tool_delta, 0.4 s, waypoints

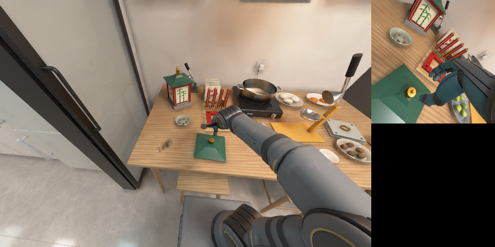R 140 457 397, 0 100 0, 12 0 99, 41, tips 12 13 104, 20 66 105, 5 67 105. Base. Head 6 46. Camera 613, 0 72 70, 100 0 0

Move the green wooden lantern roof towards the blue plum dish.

R499501517500500554502t500499500i500501500m500501500 B500500500
